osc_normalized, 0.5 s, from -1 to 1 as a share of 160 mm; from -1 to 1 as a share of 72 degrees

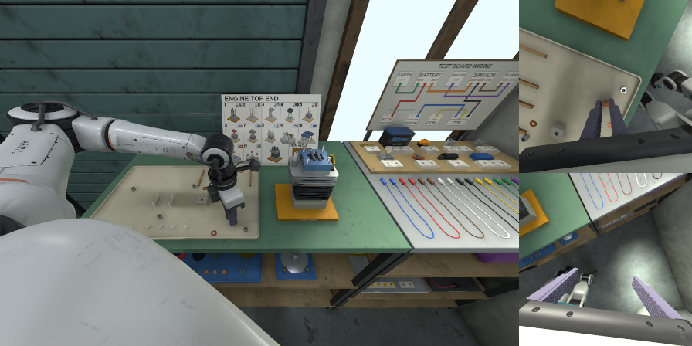R 405 -302 298, 0 0 -100, 0 -100 0, 128. L 349 295 29, 0 0 -100, -44 -90 0, 17. Base. Head 34 42. Camera 140 47 505, 62 42 -67, 56 -83 0

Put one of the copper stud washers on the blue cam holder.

[0.000, 0.000, 0.000, 0.000, 0.000, 0.000, -1.00, 0.238, -0.202, 0.563, 0.000, 0.000, 0.000, 1.00, 0.000, 0.000, 0.000, 0.000, 0.000]
